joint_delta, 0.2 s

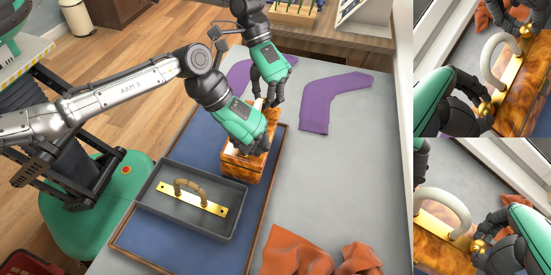R joints 76 16 -79 71 36 -70 67, 636 -14 847, 0 1 -100, 100 -10 0, 16, tips 14 32 124, 24 63 125, 6 64 124, -10 40 59, -21 40 53. L joints 61 28 -49 68 61 -61 -15, 652 140 846, 0 1 -100, -77 63 0, 16, tips 15 -31 124, 24 -63 125, 6 -63 124, -10 -40 59, -21 -40 54. Torso joints 245. Camera 662 -340 1270, -20 60 -78, 96 29 -3

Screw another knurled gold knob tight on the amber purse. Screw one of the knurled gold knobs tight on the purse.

R506396507389444346717486t502513496i499494498m500493498r500500499l500501499 L535464515389628452235485t502486496i498508498m500505498r500499499l500500499
